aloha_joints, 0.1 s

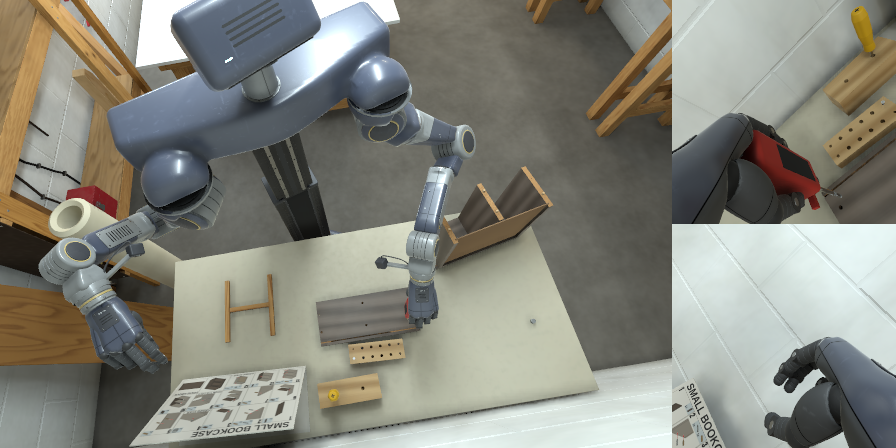R joints -50 -47 127 124 102 -82 -37, 296 -411 1335, 52 -1 -86, 82 27 50, 30, tips 15 24 124, 23 69 125, 6 69 126, -10 40 66, -21 39 59. L joints 73 45 -114 105 24 -50 25, 429 137 1016, 3 1 -100, -89 45 -2, 35, tips 15 -21 124, 22 -71 126, 6 -72 126, -12 -63 122, -28 -65 110. Torso joints 820. Base. Camera 518 -63 2031, -39 12 -91, 46 89 -8
[1.266, 0.779, -1.996, 1.841, 0.410, -0.870, 0.434, 0.37, 0.015, -0.021, 0.124, 0.022, -0.071, 0.126, 0.006, -0.072, 0.126, -0.012, -0.063, 0.122, -0.028, -0.065, 0.110, -0.866, -0.817, 2.225, 2.164, 1.786, -1.426, -0.651, 0.31, 0.015, 0.024, 0.124, 0.023, 0.069, 0.125, 0.006, 0.069, 0.126, -0.010, 0.040, 0.066, -0.021, 0.039, 0.059, 0.820, 0.000, 0.000, 0.000]

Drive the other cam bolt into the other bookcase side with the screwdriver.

[1.436, 0.884, -2.164, 1.889, 0.477, -0.733, 0.346, 0.21, 0.019, -0.069, 0.102, 0.020, -0.037, 0.112, 0.005, -0.049, 0.116, -0.012, -0.063, 0.122, -0.028, -0.065, 0.110, -0.867, -0.817, 2.223, 2.164, 1.784, -1.424, -0.651, 0.31, 0.015, 0.025, 0.124, 0.023, 0.069, 0.125, 0.006, 0.069, 0.126, -0.010, 0.040, 0.066, -0.021, 0.039, 0.059, 0.820, 0.000, 0.000, 0.000]
